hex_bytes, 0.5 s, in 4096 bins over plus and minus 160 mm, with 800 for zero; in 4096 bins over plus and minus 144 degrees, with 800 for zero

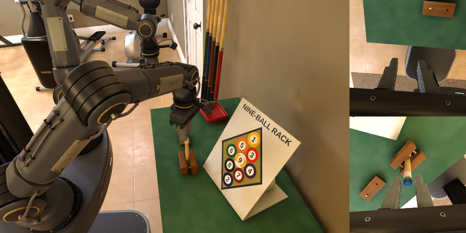R 0 566 615, 0 100 0, -55 -1 -84, 21. L -114 498 852, 0 100 0, 13 0 -99, 30. Base. Camera 732, -4 62 78, 100 7 0

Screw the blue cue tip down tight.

8058017FE80480347BCF0800800800800800800B94800800800
